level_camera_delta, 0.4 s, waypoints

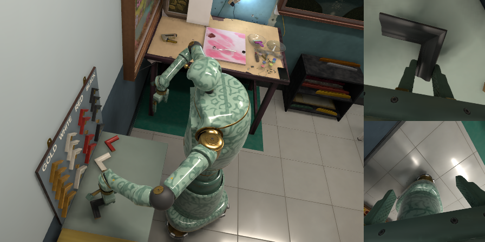R 27 1397 1377, 0 100 -1, 56 0 83, 110. L -202 1334 652, -14 99 3, -43 -9 90, 28. Base. Camera 1389, 9 74 67, 99 -12 0

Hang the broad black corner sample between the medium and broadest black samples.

R500500500 L488443626513495550472 B500500500
